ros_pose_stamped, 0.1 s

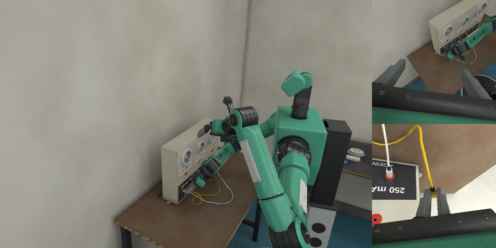R 569 123 140, 60 16 -78, -26 97 1, 12. L 387 387 615, 56 -54 -63, -81 -54 -25, 110. Camera 206 1312 1048, 28 -88 -38, -95 -31 1
right_pose: {position: {x: 0.5693, y: 0.1234, z: 0.1405}, orientation: {x: -0.121, y: 0.936, z: 0.045, w: 0.327}}
right_gripper: {position: 0.0118}
left_pose: {position: {x: 0.3874, y: 0.3867, z: 0.6153}, orientation: {x: 0.769, y: -0.471, z: 0.421, w: 0.096}}
left_gripper: {position: 0.1100}

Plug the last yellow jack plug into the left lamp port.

right_pose: {position: {x: 0.5586, y: 0.0882, z: 0.1516}, orientation: {x: -0.048, y: 0.944, z: 0.017, w: 0.325}}
right_gripper: {position: 0.0000}
left_pose: {position: {x: 0.3875, y: 0.3866, z: 0.6150}, orientation: {x: 0.769, y: -0.471, z: 0.421, w: 0.095}}
